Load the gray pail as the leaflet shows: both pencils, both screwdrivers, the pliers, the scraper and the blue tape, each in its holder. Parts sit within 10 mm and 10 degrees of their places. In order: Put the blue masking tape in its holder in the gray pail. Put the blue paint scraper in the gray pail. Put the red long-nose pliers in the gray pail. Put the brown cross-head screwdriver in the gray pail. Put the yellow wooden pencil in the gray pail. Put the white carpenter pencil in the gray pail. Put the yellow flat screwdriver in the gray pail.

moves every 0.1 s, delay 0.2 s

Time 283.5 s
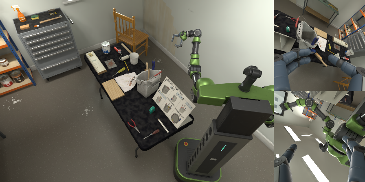C550 R771755479401495509490555417122t500430645i512569647m488569646e780841451 L582767620424560476446463576041t500530630i512472631m488472631e625789549

B470546512
B468550513
B465553514
B463555515
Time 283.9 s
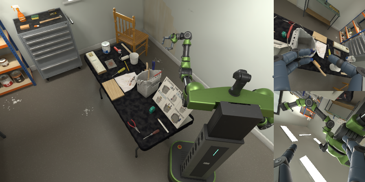C550 R749755473400494506492555417122t500430645i512569647m488569646e759841446 L556767608425560473444462574041t500530630i512472631m488472631e601789538

B461557515
B460560516
B459562516
B458564517
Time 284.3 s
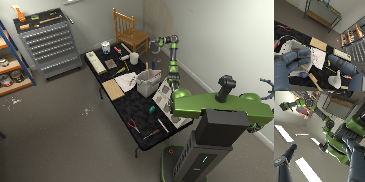C550 R721755464400494501496555417122t500430645i512569647m488569646e733841437 L523767590426560470441463571041t500530630i512472631m488472631e571789523

B458564517
B457565517
B457565517
B456565517
